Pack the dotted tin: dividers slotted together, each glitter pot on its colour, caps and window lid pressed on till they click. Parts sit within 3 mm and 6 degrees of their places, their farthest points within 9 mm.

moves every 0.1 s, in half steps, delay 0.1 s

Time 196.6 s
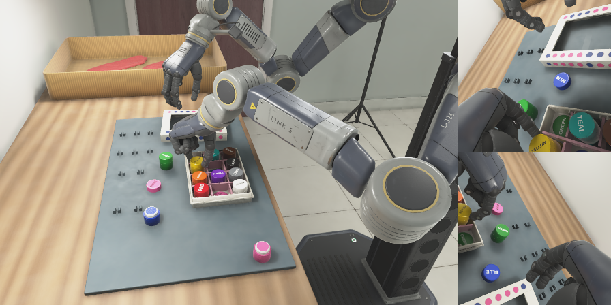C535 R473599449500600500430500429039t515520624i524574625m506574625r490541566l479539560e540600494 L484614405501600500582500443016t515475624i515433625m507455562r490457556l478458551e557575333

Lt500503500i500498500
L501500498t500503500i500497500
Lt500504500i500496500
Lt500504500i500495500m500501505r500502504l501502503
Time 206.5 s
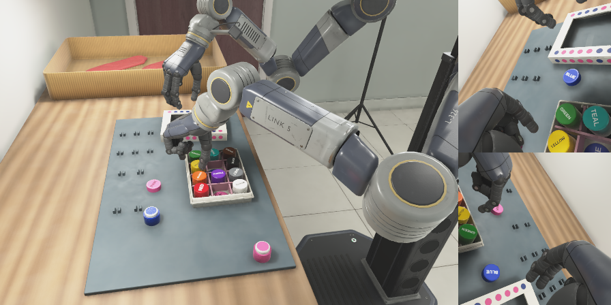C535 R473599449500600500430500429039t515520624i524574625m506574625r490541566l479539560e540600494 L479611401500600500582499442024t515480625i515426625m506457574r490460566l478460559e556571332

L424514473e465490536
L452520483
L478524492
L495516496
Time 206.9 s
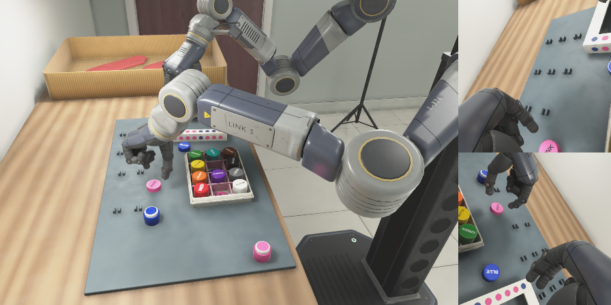C535 R473599449500600500430500429039t515520624i524574625m506574625r490541566l479539560e540600494 L462614395500600499582499442024t515480625i515426625m506457574r490460566l478460559e549569339

hold
hold
hold
L500510500
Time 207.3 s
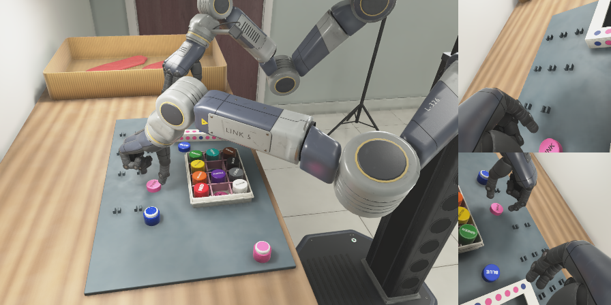C535 R474599449500600500430500429039t515520624i524574625m506574625r490541566l479539560e540600494 L461616395500600499582500442024t515480625i515426625m506457574r490460566l478460559e549570340

L501522498501500498500
L503526500
L502522501t500495500i500503500
L502514501i500504500
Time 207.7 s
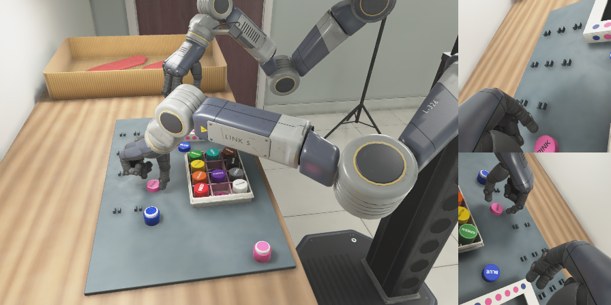C535 R473599449500600500430500429039t515520624i524574625m506574625r490541566l479539560e540600494 L461620394501600500582499442024t515480625i515426625m506457574r490460566l478460559e549572341

Lt500495500
L503500500t500495500i500503500
Lt500496500i500504500
Lt500496500
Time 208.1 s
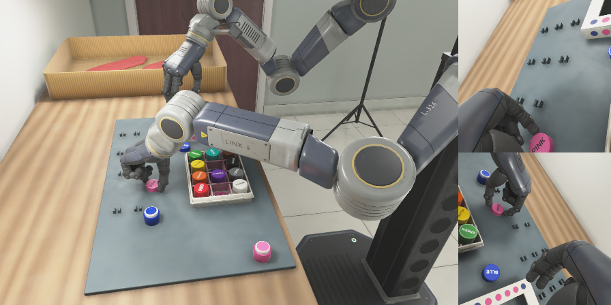C535 R474599449500600500430500429039t515520624i524574625m506574625r490541566l479539560e540600494 L461622395501600500582500442017t515475625i516429625m506457574r490460566l478460559e550573341

Lt500498499i500502500
L503496500t500493498i500505499m500500498r500500498l501500499
L503486500t501489497i501510498m500500497r500500497l501500497
L507470498m500500497
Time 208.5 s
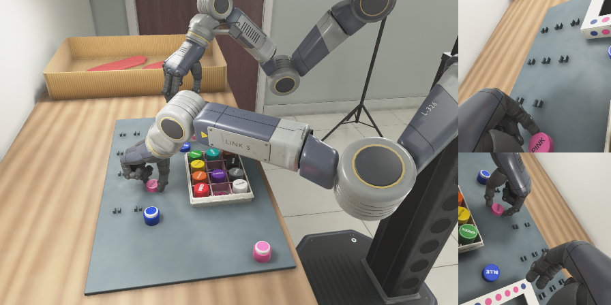C535 R474599449500600500430500429039t515520624i524574625m506574625r490541566l479539560e540600494 L461622394501600500582500442015t515473624i515430625m506457574r490459566l478460559e550573341

L522454487t501489497i502512497m500500497r500500497e511482475
L537448471m500500497r500500497l501500498
L556460455i501511497m500500497l501499498
L572474445m500500497r500500497l500499498
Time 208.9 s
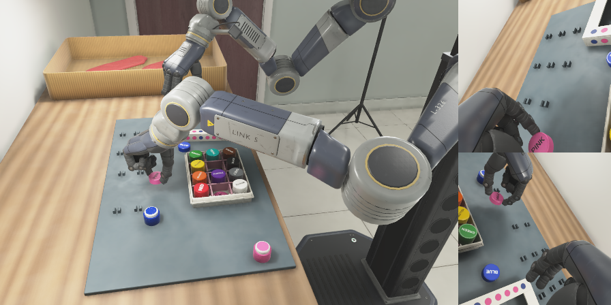C535 R473599449500600500430500429039t515520624i524574625m506574625r490541566l479539560e540600494 L465613391500600500582500442013t515472624i516431625m507457570r490460562l479460556e552570336

L579488441e570516444
L580496439m500500497r500499497l500500498e577516449
L580500439e580520458
L580500439m500500497r500499498l500499498e579518465
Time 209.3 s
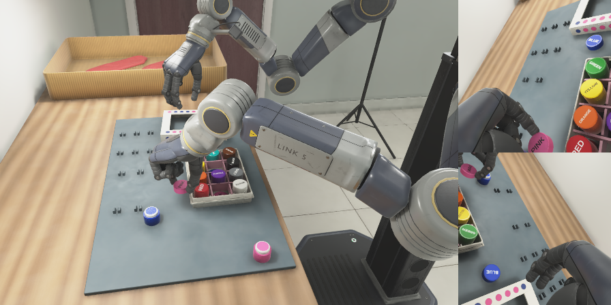C535 R474599449500600500430500429039t515520624i524574625m506574625r490541566l479539560e540600494 L481610378500600500582500443013t515472624i515431625m507456567r490459559l479459554e567573324

L581502440e584518469
L580500442m500499498r500499498l500499499e586516476
L579500441e586514481
L579500441e586512488
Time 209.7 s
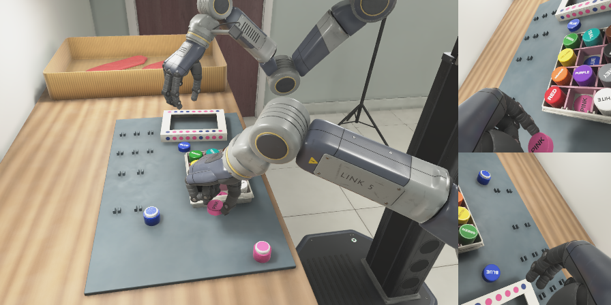C535 R474599449500600500430500429039t515520624i524574625m506574625r490541566l479539560e540600494 L498610365500600500582500443013t515472624i515431625m507456564r490458557l478459552e586578317

L572502445e580512494
L560504454e568510500
L544508469e547508503
L525508482
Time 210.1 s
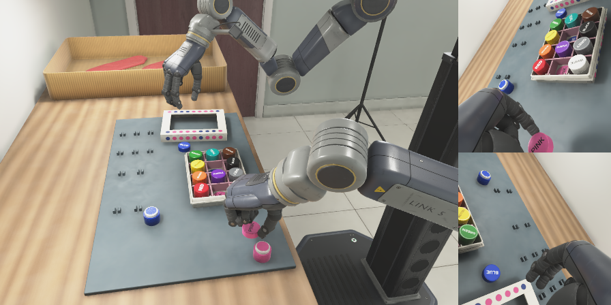C535 R474599449500600500430500429039t515520624i524574625m506574625r490541566l479539560e540600494 L513611353500600500582500442014t515472624i515431625m507456563r490458556l478458551e604580315

L512506492
hold
hold
hold
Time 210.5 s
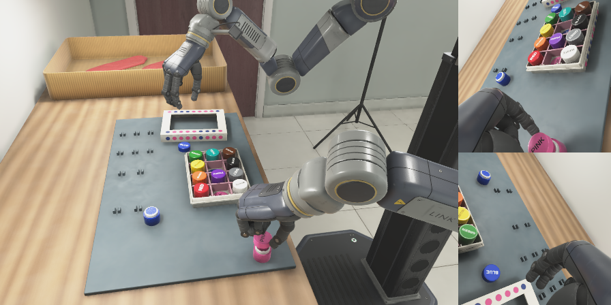C535 R474599449500600500430500429039t515520624i524574625m506574625r490541566l479539560e540600494 L517612350500600500582500442014t515472624i515431625m507456563r490458556l478458551e609581316

L503508503
L503516503
L503516503
L502514501t500492498i501508498r500499500
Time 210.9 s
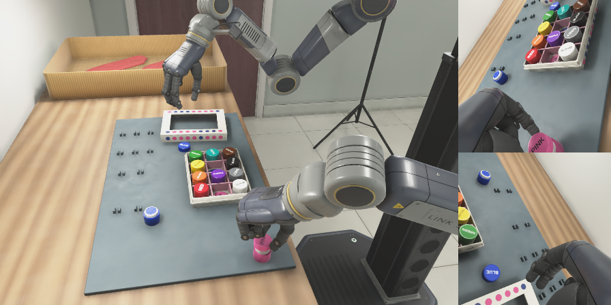C535 R474599449500600500430500429039t515520624i524574625m506574625r490541566l479539560e540600494 L517614350501600500582500442014t515472624i515431625m507456563r490458556l478458551e609582316

L502510501t500497500i500503500
L502504501t500501500i500499500r500501500
Lt500502500i500498500r500501500
Lt500503500i500497500
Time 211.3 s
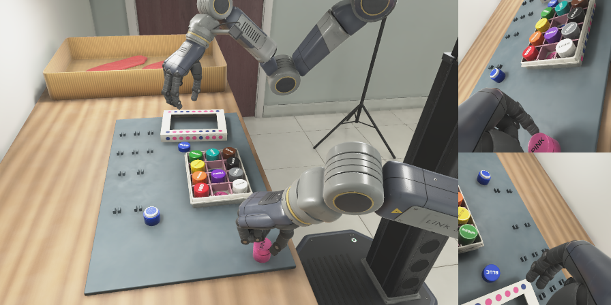C535 R474599449500600500430500429039t515520624i524574625m506574625r490541566l479539560e540600494 L517616350501600500582500442016t515473624i515430625m507456563r490458556l478458551e609584317

Lt500503500i500497500
Lt500504500m500500501
Lt500504500i500499500m500501505r500502503l500502504
L502496501t500504500m500502507r500501506l500501503
L502486501m500501507r500501505l501503504
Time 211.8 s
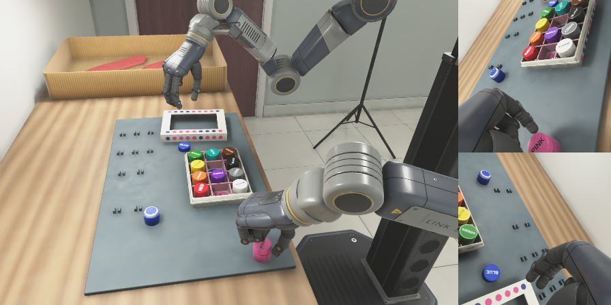C535 R474599449500600500430500429039t515520624i524574625m506574625r490541566l479539560e540600494 L517616350501600500582500442022t515478624i515427625m507456564r490459557l478459552e609584317

L499474504m500500506l501502503
L483474514m500499504r500500502l501502503
L467482524m500499503r500500502l500500502
L468496523
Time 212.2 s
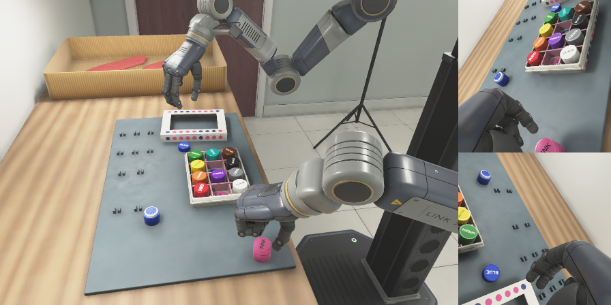C535 R474599449500600500430500429039t515520624i524574625m506574625r490541566l479539560e540600494 L515612352501600500582500442023t515480624i515427625m507457572r491460562l479462557e607582316

L481508516500498503500r500500502l500500501
L494512508r500500502l500500501
L500512503
L503516500l500499501e503500500
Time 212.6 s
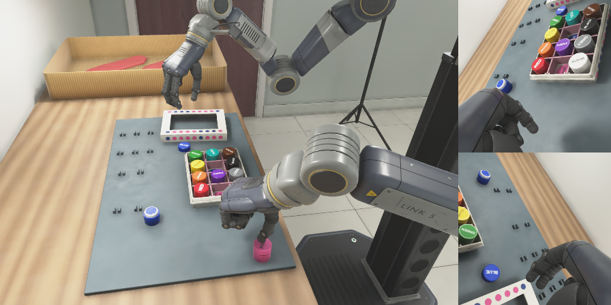C535 R473599449500600500430500429039t515520624i524574625m506574625r490541566l479539560e540600494 L510613355500600500582500443024t515480624i515427625m507456574r491460565l479462558e602582316

L504520498e504502501
L505526497
L505530497
L504530498t500502501
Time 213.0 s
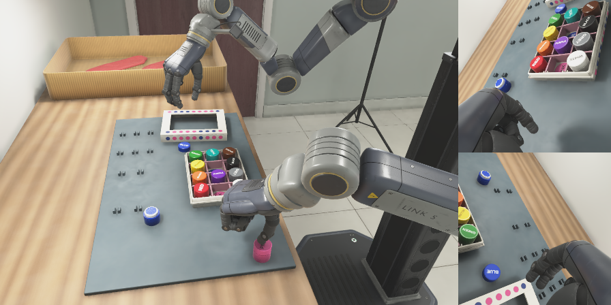C535 R474599449500600500430500429039t515520624i524574625m506574625r490541566l479539560e540600494 L511614355499600500582501443023t515479623i515427625m507456574r491460565l479461559e602582316

Lt500503502
L500518500
L499506502t500504502
L499494502
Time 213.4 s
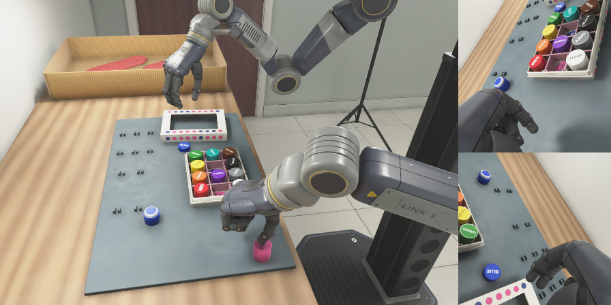C535 R474599449500600500430500429039t515520624i524574625m506574625r490541566l479539560e540600494 L511614355501600499582499443022t515479624i515427625m507456574r491460565l479461559e601581316

L503482500t500503501
L518478491
L531482485t500499499
L533490483t500498499
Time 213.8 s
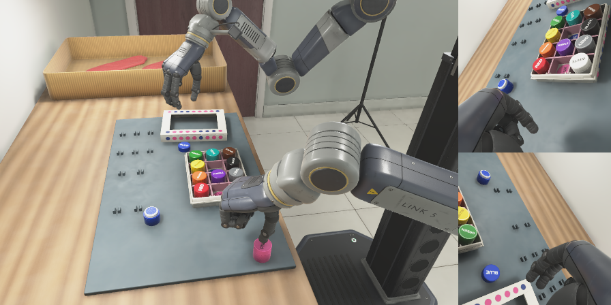C535 R473599448500600500430500429039t515520624i524574625m506574625r490541566l479539560e540600494 L511612354500600500582500443026t515483625i515427625m507456574r491460565l479461559e603581315

L526496485
L515498492
hold
hold
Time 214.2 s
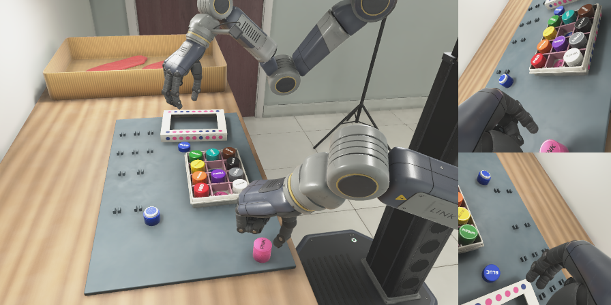C535 R474599449500600500430500429039t515520624i524574625m506574625r490541566l479539560e540600494 L516611351499600500582501443024t515481624i515427625m507456574r491460565l479461559e608582316

L502510501498500499500
L503524500
L503528500e505506504
L501522498t500496500i500504500
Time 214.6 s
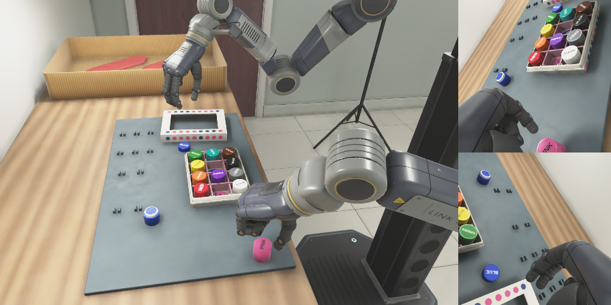C535 R474599449500600500430500429039t515520624i524574625m506574625r490541566l479539560e540600494 L516613351500600500582500443024t515481624i515427625m507456574r491460565l479461559e609583317

L502514501t500495500
L502506501i500505500
L502502501t500496500i500505500
Lt500496500i500505500
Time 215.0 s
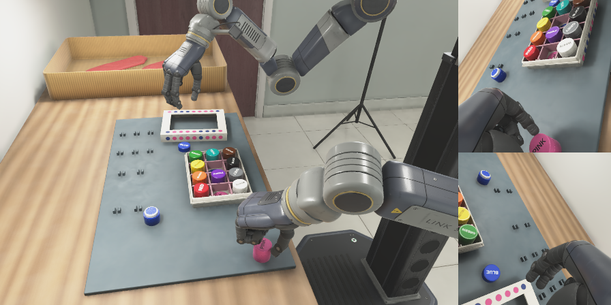C535 R474599449500600500430500429039t515520624i524574625m506574625r490541566l479539560e540600494 L516617350500600500582500443019t515477624i515430625m507456574r491460565l479461559e610584317

Li500500501
Lt500498499i501503499
L502496501t500495499i501507498m500500499r499500499l500500499
L500484503t501491498i502512497m500500497r500500497l501500497
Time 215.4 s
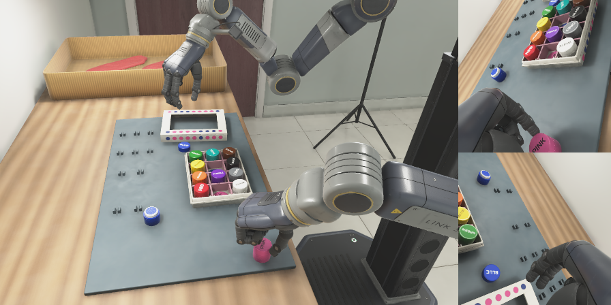C535 R474599449500600500430500429039t515520624i524574625m506574625r490541566l479539560e540600494 L516617350500600500582500443016t515475624i515431626m507456574r491460565l479461559e610584317

L498470509t501489497i501511497
L488454527t501488497m500500497r500500497
L479446547m500500497r500500497l501500498
L468458570i501511498m500500497l500500498
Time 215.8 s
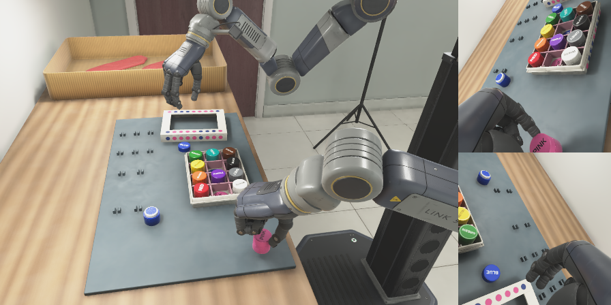C535 R474599449500600500430500429039t515520624i524574625m506574625r490541566l479539560e540600494 L515611353500600500582500443015t515474624i515433625m507456571r491460562l479461557e606581315

L458476585m500500497r500500497l500500498e419478497
L454490592m500500497r500500497l500500498e410480508
L454498592e412488518
L458502585i502511497m500500497r500499498l500499498e420494524
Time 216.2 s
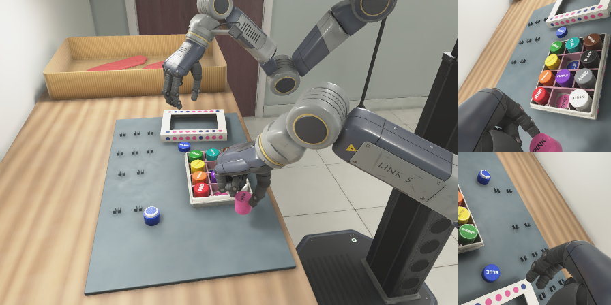C535 R473599449500600500430500429039t515520624i524574625m506574625r490541566l479539560e540600494 L506605370500600499582499443015t515474624i515433626m507456567r491460559l479461554e590576315

L464504574e431496526
L475508555
L486508532m500499498r499499499l500499499
L496506515
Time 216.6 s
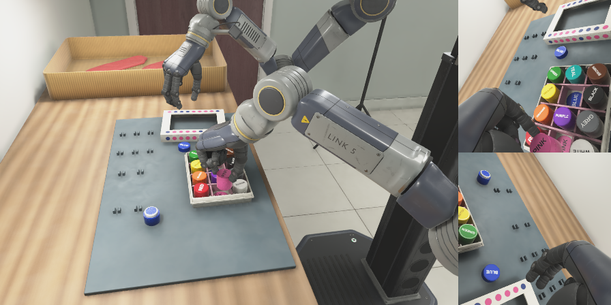C535 R473599449500600500430500429039t515520624i524574625m506574625r490541566l479539560e540600494 L498606386500600499582499443015t515474624i515433626m507456564r491459557l479460552e575575320

hold
Lr500499499l500499499
hold
L501500498
L500510497
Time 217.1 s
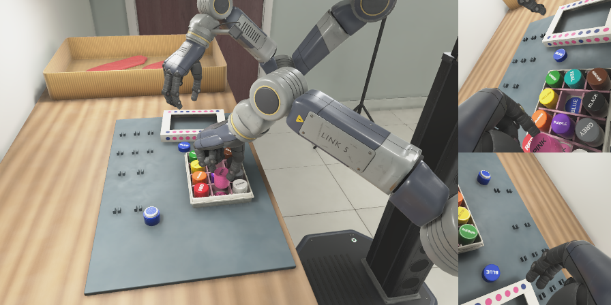C535 R474599449500600500430500429039t515520624i524574625m506574625r490541566l479539560e540600494 L498607387500600500582500443015t515474624i515433626m507455563r490458556l478458551e574576321

L500524497
L500530500
L503530503t501492499i501508498r500499500
L503522503t500497499i500503499
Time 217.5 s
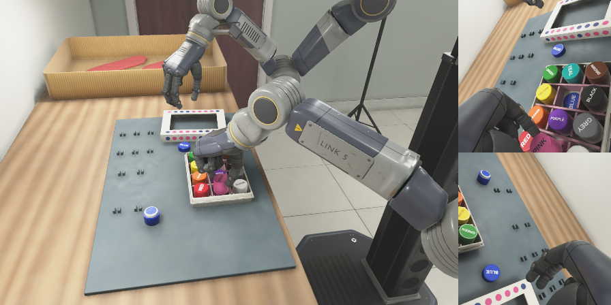C535 R474599449500600500430500429039t515520624i524574625m506574625r490541566l479539560e540600494 L497612387500600500582500443015t515474624i515433626m507455563r490458556l478458551e575578322

L502512501t500501500i500499500r500501500
Lt500502500i500498500r500501500
Lt500503500i500497500
Lt500504500i500496500
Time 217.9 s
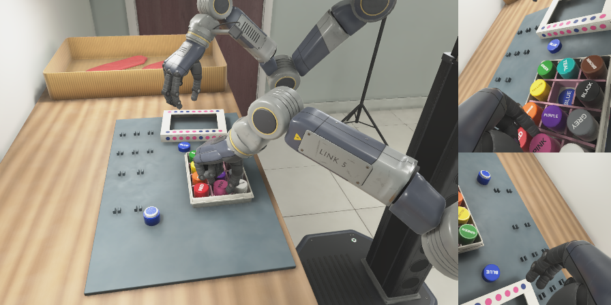C535 R474599449500600500430500429039t515520624i524574625m506574625r490541566l479539560e540600494 L497615387500600500582500443018t515476624i515432626m507455563r490458556l478458551e576580322

Lt500505500i500495500m500501505r500501502l500502504
Lt500502500m500501506r500501506l500501503
R499500502 L502496501t500501500m500500506r500501505l501502506
R488500508500498500500 L502486501m499500506
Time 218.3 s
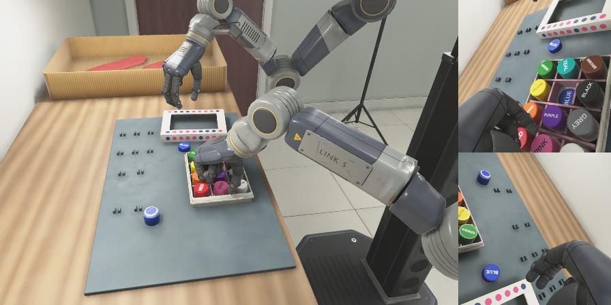C535 R474599449500600500430500429039t515520624i524574625m506574625r490541566l479539560e540600494 L497615387500600500582500443024t515480624i515427626m507456565r490459557l478459552e576580322

R473500514502496501500 L498476509m499500505r500500502l500500503
R448500524502494501500 L484478534500498500500m500501504r500500502l500500502e460480511
R428500533500494500500 L470486561501494498500m500500502l500500502e438480527
R421502538499492502500 L460494579500492500500r500500502e427486543
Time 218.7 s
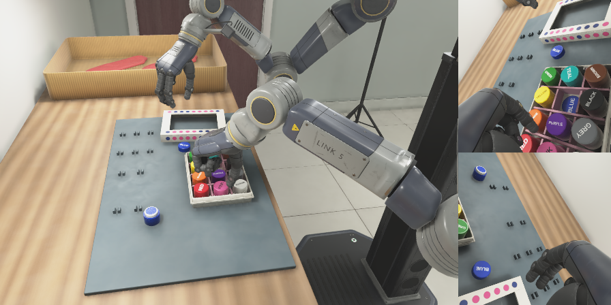C535 R469599450500600501431500427039t515520624i524574625m506574625r490541566l479539560e537597495 L496612388500600500582500443024t515480624i515426626m506456572r490460562l478460557e572578323

R425502536499492502500 L456498586500494500500m500500501r500500502e424488553
R444500529 L455498588500494500500r500500502l501500501e426488560
R466498516500498503500 L455498588500492503500r500500502e431486567
R486498507502498501500 L455498588500492503500e437486572
